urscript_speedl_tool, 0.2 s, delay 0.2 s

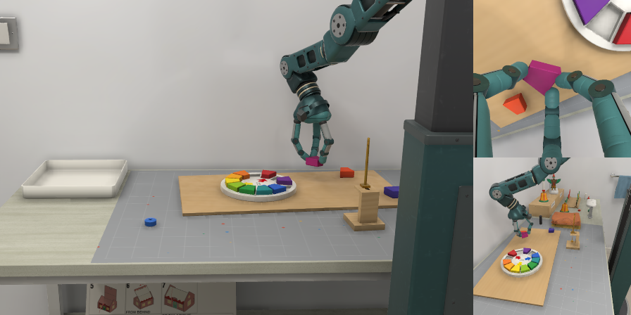R 204 415 1480, 2 100 -5, -58 5 81, 28, tips 0 -40 154, 11 7 153, -11 7 153. Base. Camera 497, 0 28 96, 100 -1 0

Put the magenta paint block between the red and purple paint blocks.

speedl(in_tool([0.100, -0.019, 0.005, -0.08, 0.03, 1.97]), a=5)
rq_move(233)
set_thumb([0.000, 0.000, 0.000])
set_index([0.000, 0.000, 0.000])
set_middle([0.000, 0.000, 0.000])
set_base([0.000, 0.000, 0.00])
